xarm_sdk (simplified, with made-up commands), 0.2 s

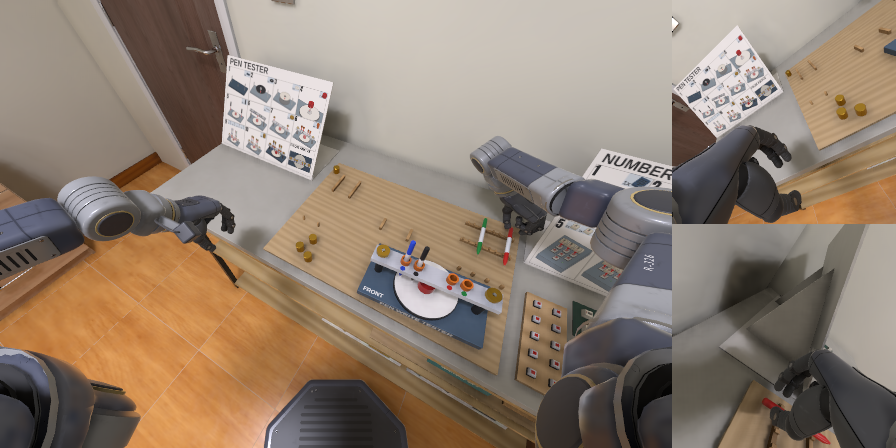R 529 -486 48, -8 -14 -99, -49 -86 16, 19, tips 15 30 124, 24 64 125, 6 64 126, -10 40 66, -22 39 59. L 439 261 128, 0 0 -100, -93 38 0, 38, tips 15 -20 125, 24 -74 125, 6 -73 125, -10 -40 66, -21 -39 59. Base. Head 0 52. Camera 108 0 594, 62 0 -79, 0 -100 0
right.set_servo_cartesian([528.9, -485.7, 47.5, 170.9, 0.0, -29.9])
right.set_gripper_position(167)
right.move_thumb(15.0, 30.2, 124.2)
right.move_index(23.8, 64.2, 125.5)
right.move_middle(6.5, 63.9, 125.5)
right.move_ring(-10.0, 40.4, 65.7)
right.move_little(-21.6, 39.0, 59.3)
left.set_servo_cartesian([438.6, 261.3, 127.9, -179.9, -0.1, -112.1])
left.set_gripper_position(337)
left.move_thumb(15.2, -20.3, 124.6)
left.move_index(23.7, -73.5, 125.4)
left.move_middle(6.0, -73.2, 125.1)
left.move_ring(-10.1, -40.4, 65.8)
left.move_little(-21.4, -38.7, 59.3)
base.move(0.0, 0.0, 0.0)
head.move(0.0, 51.7)

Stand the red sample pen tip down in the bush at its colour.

right.set_servo_cartesian([530.6, -485.0, 32.2, 170.9, 0.0, -30.1])
right.set_gripper_position(168)
right.move_thumb(14.9, 30.1, 124.2)
right.move_middle(6.4, 64.6, 125.5)
right.move_ring(-10.1, 40.2, 64.9)
right.move_little(-20.8, 39.1, 58.6)
left.set_servo_cartesian([438.9, 261.2, 127.8, -179.9, -0.1, -112.1])
left.set_gripper_position(342)
left.move_thumb(15.0, -20.3, 124.6)
left.move_middle(5.7, -73.3, 125.1)
left.move_ring(-10.2, -40.4, 65.7)
left.move_little(-21.1, -38.8, 59.4)
